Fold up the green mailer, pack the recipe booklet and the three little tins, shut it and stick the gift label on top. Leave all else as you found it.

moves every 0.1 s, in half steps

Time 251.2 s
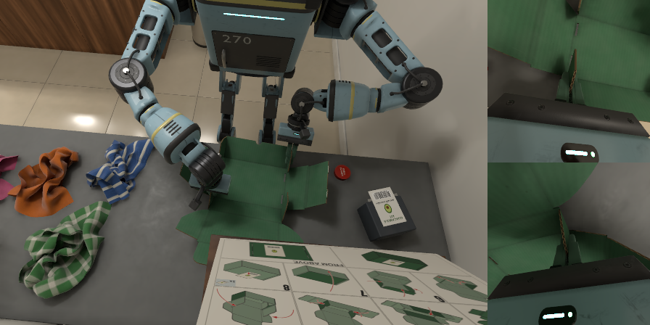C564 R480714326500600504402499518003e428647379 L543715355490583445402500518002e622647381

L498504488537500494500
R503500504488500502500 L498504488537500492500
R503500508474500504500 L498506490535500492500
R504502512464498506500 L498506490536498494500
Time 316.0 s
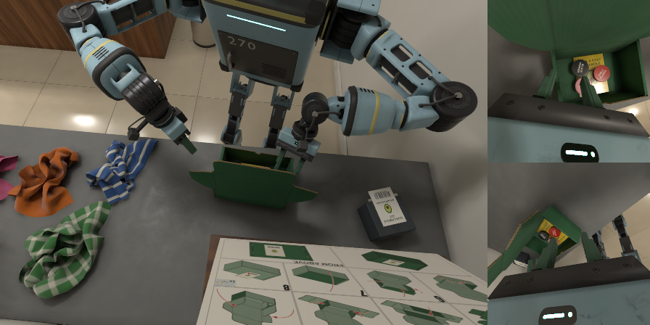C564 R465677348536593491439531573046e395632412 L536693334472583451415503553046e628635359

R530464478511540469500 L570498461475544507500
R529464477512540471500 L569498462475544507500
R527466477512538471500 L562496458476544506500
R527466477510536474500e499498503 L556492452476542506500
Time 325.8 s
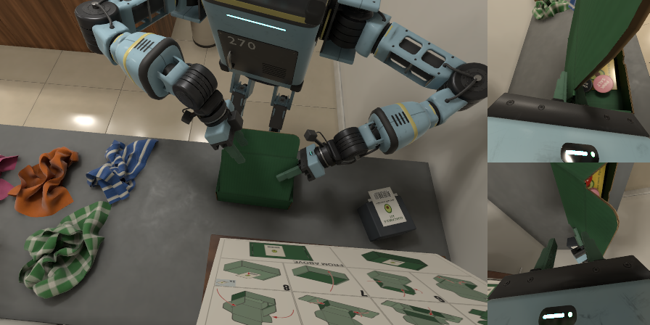C564 R506659335546586478511519598048e419617394 L529688330419554478514555582009e641634371

R606506504526508519500
R588512512522506515500
R550526531
R515542539
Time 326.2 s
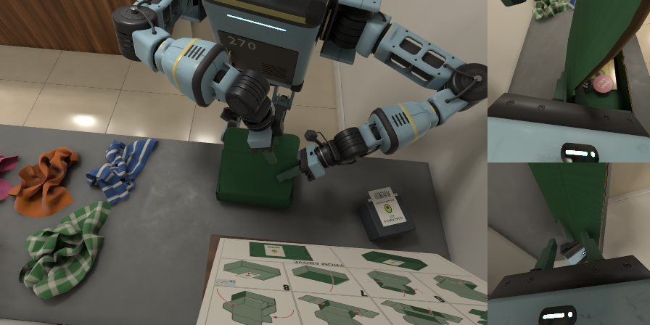C564 R524662338536593490514506599048e440614387 L529688330419554478514555582009e641634371

R501556532
R499566518
R498566501
R496556485
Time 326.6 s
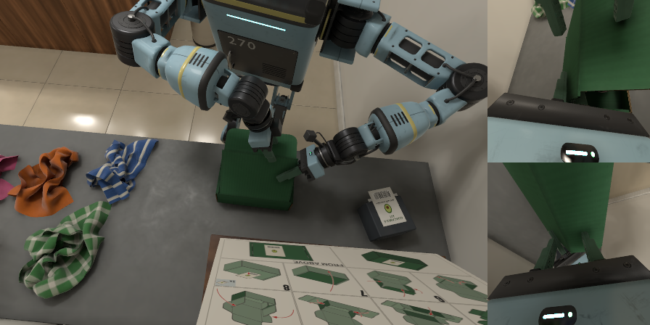C564 R525673343537592490514505599049e437619386 L529689330419555477515556582009e641634371

R493546473
R494528476
R497502499498500501497
R500482515
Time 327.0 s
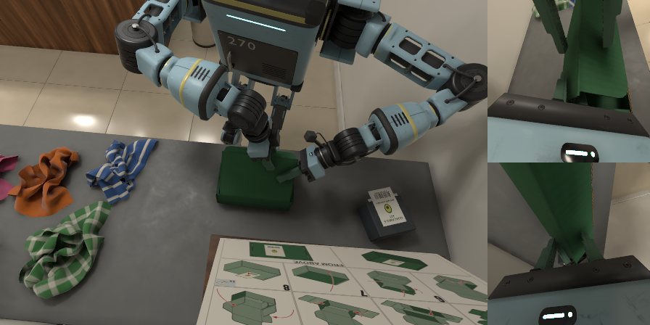C564 R524678341537592490514505599048e438622386 L529689330419554477514555582009e641634371

R500472515e493476505
R499476509e496474506 L500500504500500500500
R500488504e497488503 L499500503
hold
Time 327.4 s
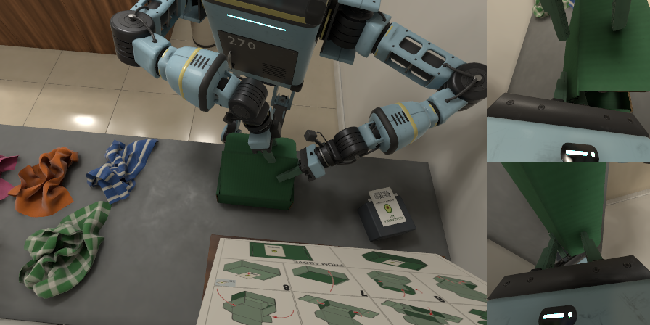C564 R524673343536593489514506599046e437618386 L529688330419555477514555582009e641634371

hold
hold
L500500500500500500511
hold
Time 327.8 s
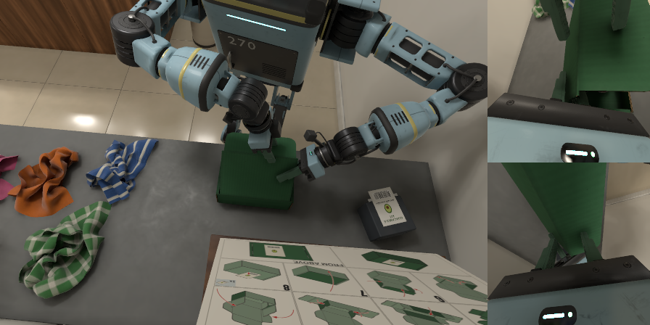C564 R524673343537592490514506599046e437618386 L529689330419554477514555582019e641634371

hold
hold
L507500497499496503518
L525500493494490507500
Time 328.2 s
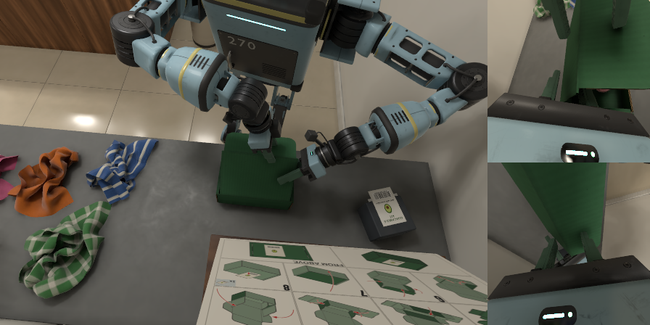C564 R524673343537592490514506599046e437618386 L530689330419553475512556582038e641634372

L543498494492488508514
L553500497495492504500
L554502499
L550504496501500502466
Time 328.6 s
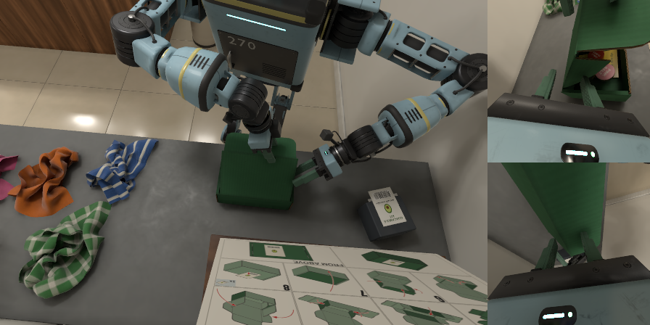C564 R524673343537592490514506599046e437618386 L541689329419550470506559581048e648635381

L535508485507502501500
L519512472512504503500
R499500498 L507512466517506504500
L507510465517506504500e487514480
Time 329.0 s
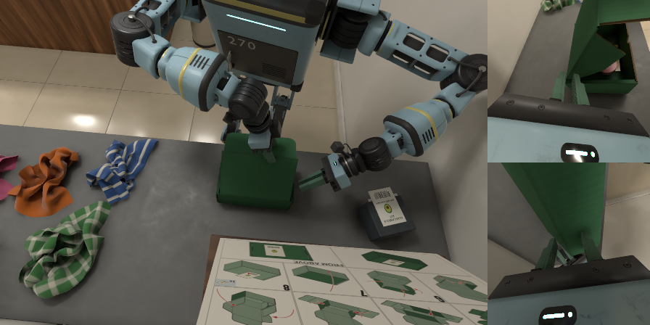C564 R524673343537592490514506599046e437618386 L545691323417551477507551586014e649636382

L507510466517504504500
L503518457522504506500
L487524434534508507500
L463534429543512508500e425544417
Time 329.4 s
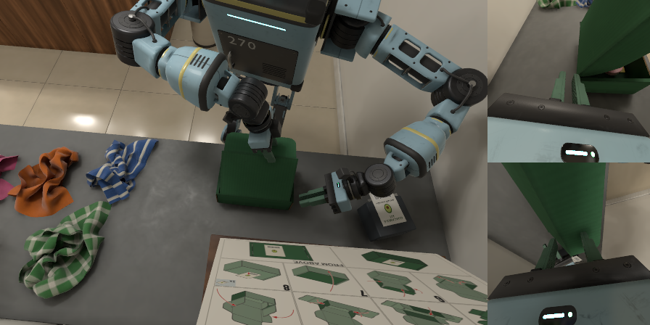C564 R524673343537592489514506599046e437618386 L544695312414550491510533594014e642640373

L432542449545512509500e411564421
L415554480546512511500e407578436
L412558507545510509500e411584455
R498512501494498501500 L426556525535508507500e431576477
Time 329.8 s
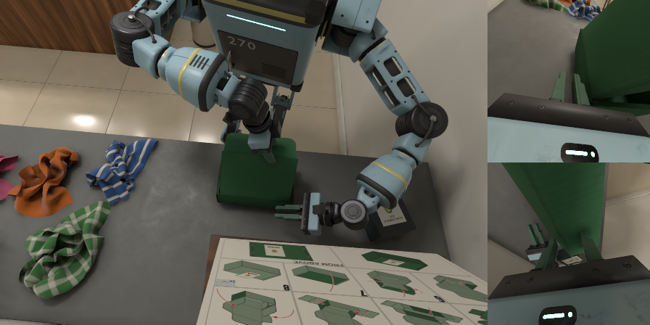C564 R524673343537592489513506599046e437618386 L526706309411542516518501598014e623656359

R496530502480496504500 L454544531519504503500e467554499
R496548502472494506500 L481528526e495530509
R498554496469496504500
R498558496468500503500
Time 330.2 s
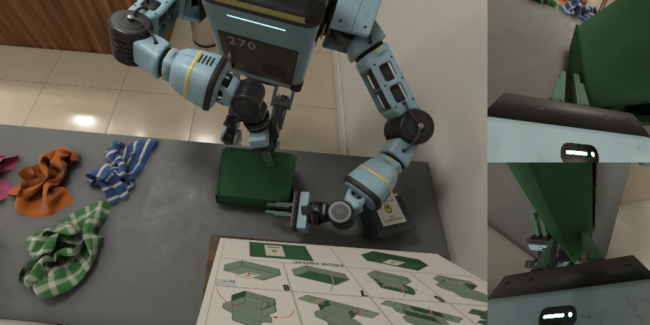C564 R524682343535590473510525596047e435618387 L522711313411541518518496598013e619664359

R499558507467500503500
R501556517467500503500
R502556514467500503500
R503548516
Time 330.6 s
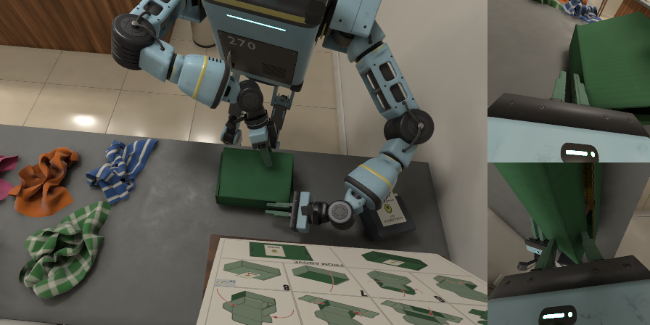C564 R524694348533582454509546589047e435621386 L522711313411541518518496598013e619664359

R504530524506500499500
R504520531525500498507
R505520533533500497500e502500499
R503522527532500497505
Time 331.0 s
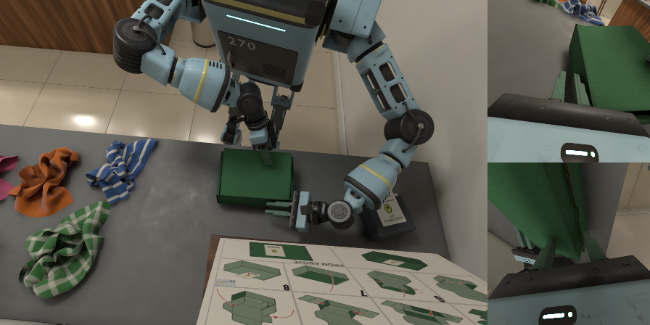C564 R525699354535589469510529595057e436623386 L522711313411541518519496598014e619664359

R502524514523500497500
R503528507514500498500
R502526504 L500500500
R501520502
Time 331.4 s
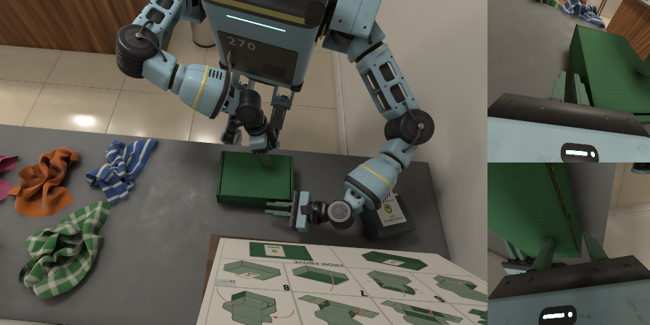C564 R525704355535591477510521597057e436627385 L522711313411541518519496598014e619664359

hold
R500504500
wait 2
R499500498 L499500498 B500500501
R497500497500502500500 L496500495500502500500 B499498503
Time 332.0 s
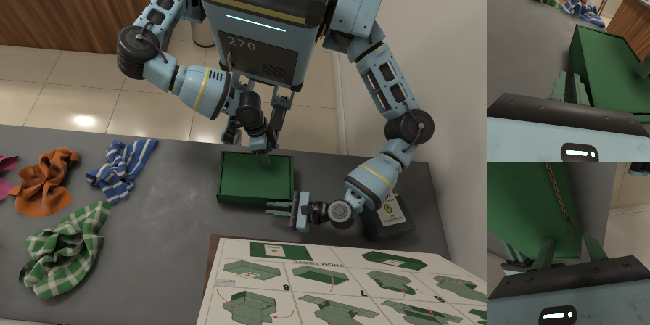C564 R525705355535591477510521597056e436628385 L523711313411541518518496598014e619664359

R494500492500504500500 L491500493 B498496507
R492500491500504500500 L483500492500504500500 B497495511
R488500488500506500500 L480500489500506500500 B496493515
R490500485500508500500 L479500487500508500500 B496492518
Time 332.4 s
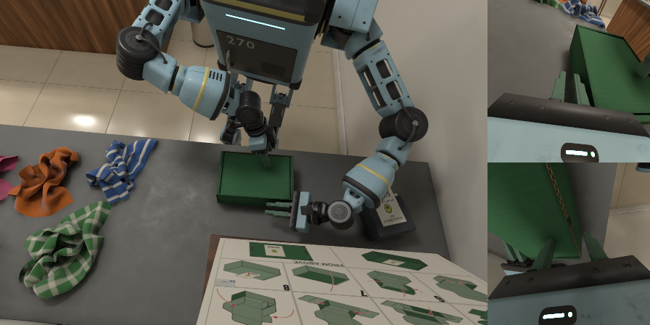C564 R525705355535591477511521597056e436628385 L523711313411541518519496598014e616665362

R487500484500508500500 L477500485500508500500 B495490520
R487502482500508500500 L474500482500508500500 B495490521
R485500482500508500500 L472500482500508500500 B495490521
R485500482500508500500 L473500484500508500500 B495490521
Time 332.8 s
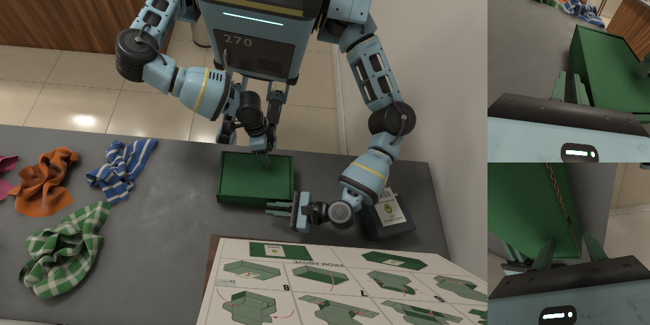C564 R525705355535591477510521597056e436628383 L523711313411541518519496598014e609666367

R488500483500508500500 L477502482500508500500 B495490520
R489502485500506500500 L479500486500506500500 B495491518
R490502486500506500500 L482500487500506500500 B496493515
R493500489500506500500e498494501 L487502489 B497494512
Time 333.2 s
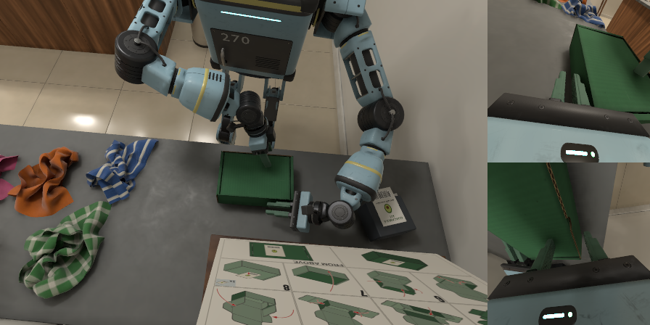C564 R525705355535591477510521597057e435628382 L523711313411541518519496598014e602666371

R496500493e501494502 L490500492500502500500 B498496509
Re500496502 B499498505
hold
L502506500
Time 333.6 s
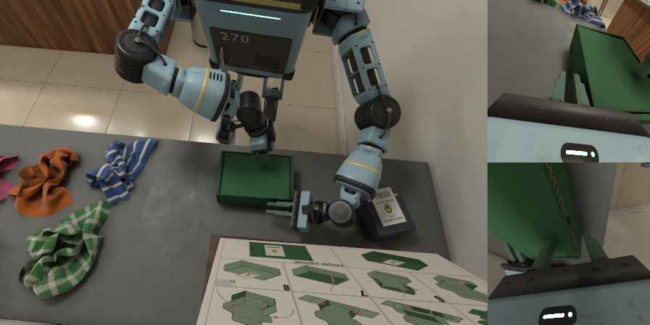C564 R525705355535591477510521597056e436627382 L523711313410541518518496598014e600666372

hold
hold
R500500500
hold
hold
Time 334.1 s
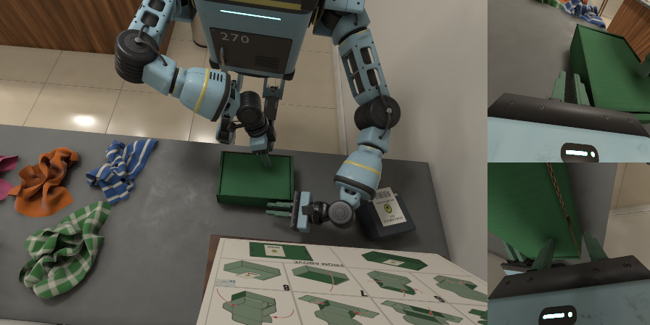C564 R526705355535591477510521597056e436627382 L523711313410541518518496598014e600666372

R500498500 L528476487e506496501
R500496500 L555454474498498499500
R500492500 L570448475485490491500
R500494500 L569452487473482484522
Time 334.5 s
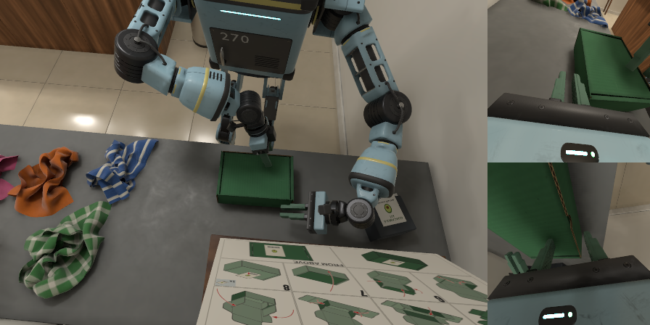C564 R525704355535591477510521597056e436627382 L534703309412546510513503599014e606662373

R500494500 L565458507469478481500
R500494502 L559466523469478481500
R500488500 L558468535467478481500
R500480500 L562466542464476480500
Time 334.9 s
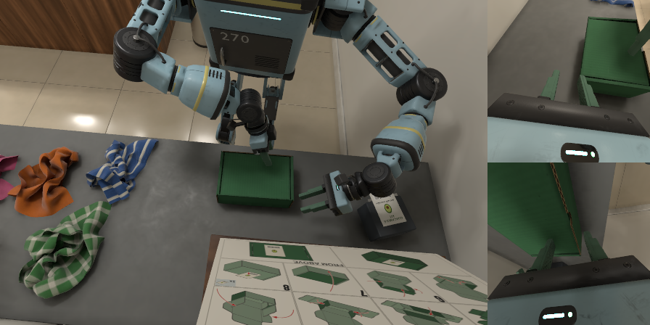C564 R525702355535591477510521597056e435626382 L548695314420557482498527596036e629654387

R493460496 L567466547464476478500
R479436491 L568468549462476479500
R461438485502500500460 L563470546464476480500e560446586
R445464478506498499460 L555478540469480483500e545454575
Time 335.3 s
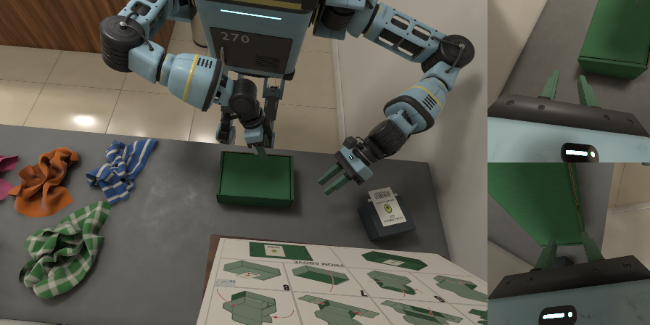C564 R520690353536591478510520597041e430620384 L562688324435560453487553584036e646642406

R436488473508498498465 L552482535471482484500
R435494471510500498500 L551486531473482484500
R438494474508500498500 L551484531475482483500
R438494476508498498500 L553486530476482485500
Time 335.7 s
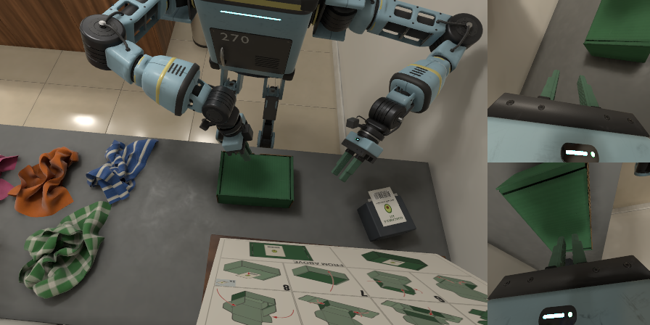C564 R506689347537591483509514599013e418622387 L574685331450556434484569570036e652636420

R438494476507498496500 L552486528474484486500
R438496476507500496500e461506518 L550488529474484486500
R438496476506500499500 L550486529474482486500
R438492474506498499500 L556490527474482486500
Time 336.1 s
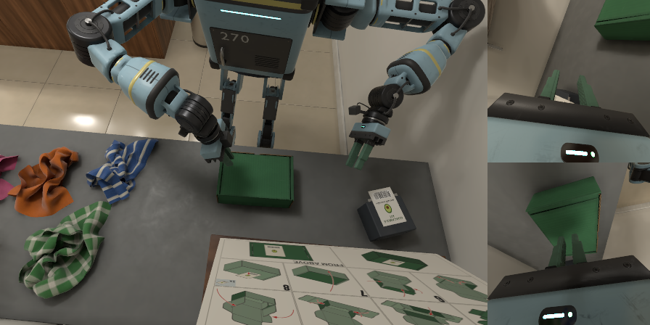C564 R493687342539591488508509599013e410623391 L585682338465546419484583554036e655632433

R434496473508498498500 L562496524473482484500
R431494472510498498500 L565500521471480482500
R427494471510498498500 L571510511469478483500
R422492468510500498500 L575522502467478481500
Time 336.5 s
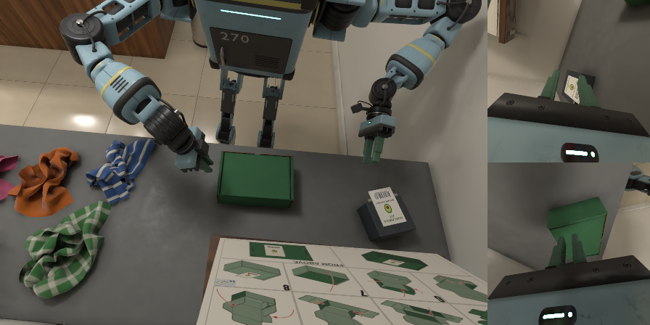C564 R477686336542591495507502600013e403627394 L600684341483531406489594533036e656631443

R438494474508500498500 L571528497467480481500
R470496487 L565528494469482483500
L547522497478486487500
L522510499
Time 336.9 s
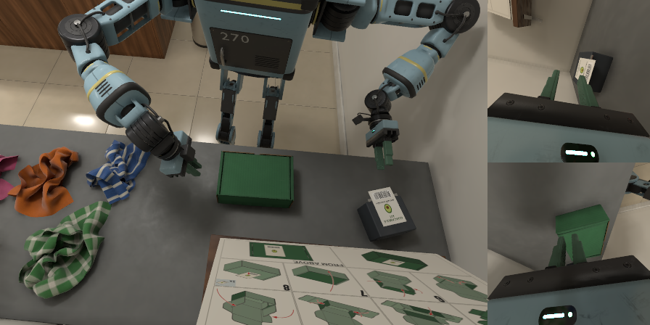C564 R471685333542591497507500600013e401628395 L611689341497514401497599514036e655634439

L504502499498498499500
hold
hold
L509536496
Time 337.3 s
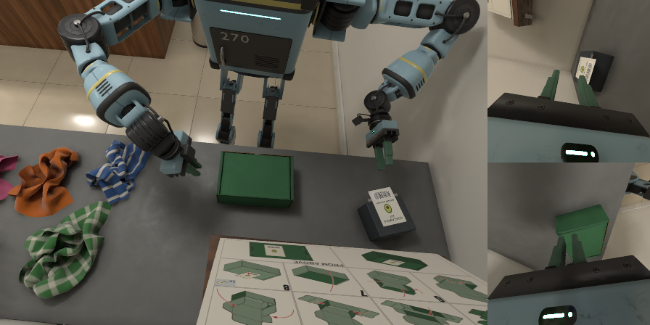C564 R471685333542591497507500600013e401628395 L612690340497513401496599513036e655634439

L515570486
L512576466500502500500
L506556447
L501532446
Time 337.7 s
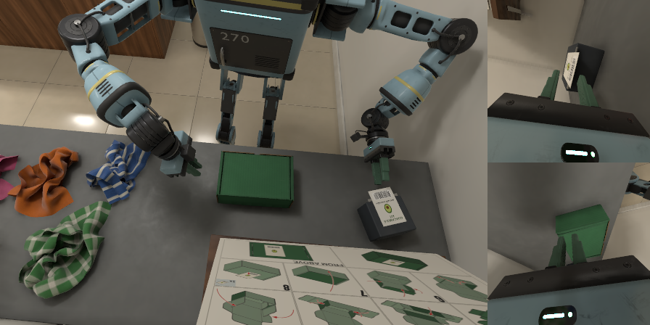C564 R471685333542591497507500600013e401628395 L614704332496513401497599513036e653639425

L500512457502500500464
L501500477
L501492494
L500488500
